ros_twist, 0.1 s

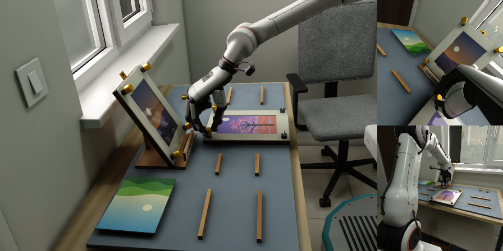R 724 65 67, -2 1 -100, 98 20 -2, 11, tips 18 52 175, 36 83 177, 8 86 177, -15 61 80, -31 59 73. Base. Camera 648 1108 632, 12 -88 -47, -99 -8 -10

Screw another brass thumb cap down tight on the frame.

twist: {linear: {x: 0.001, y: 0.004, z: -0.005}, angular: {x: -0.03, y: -0.01, z: -0.74}}
gripper: {position: 0.000}
thumb: {thumb_x: 0.009, thumb_y: 0.003, thumb_z: 0.002}
index: {index_x: 0.000, index_y: 0.000, index_z: 0.000}
middle: {middle_x: 0.000, middle_y: 0.000, middle_z: 0.000}
ring: {ring_x: 0.000, ring_y: 0.000, ring_z: 0.000}
little: {little_x: 0.000, little_y: 0.000, little_z: 0.000}
cmd_vel: {linear: {x: 0.000, y: 0.000}, angular: {z: 0.00}}
